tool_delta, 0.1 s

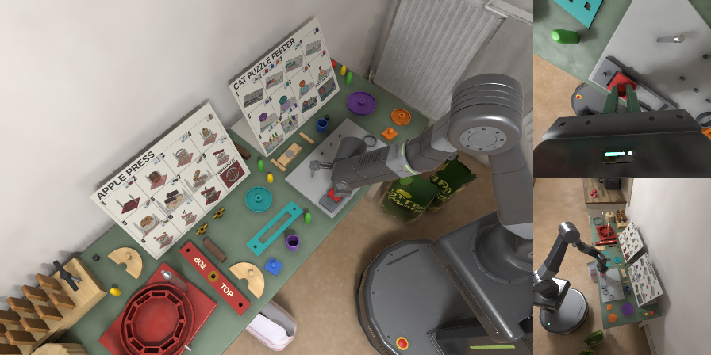R 197 1002 460, 0 100 0, 5 0 100, 14. Base. Camera 1068, -3 89 45, 100 3 0

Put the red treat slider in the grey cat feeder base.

R499498502500500500486
